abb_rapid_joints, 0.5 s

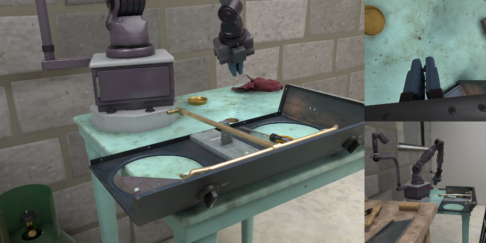R joints -24 40 47 139 13 12 -131, 14 283 122, -46 23 -86, 2 97 24, 6. Camera 960 -32 307, -93 16 -32, 18 98 -4
MoveAbsJ [-24.0,40.1,47.3,138.6,12.7,12.0,-131.1], vmax, fine, tool0;
g_MoveTo 6.3;

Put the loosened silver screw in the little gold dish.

MoveAbsJ [-45.6,49.4,39.0,143.0,13.4,4.7,-125.4], vmax, fine, tool0;
g_MoveTo 5.5;
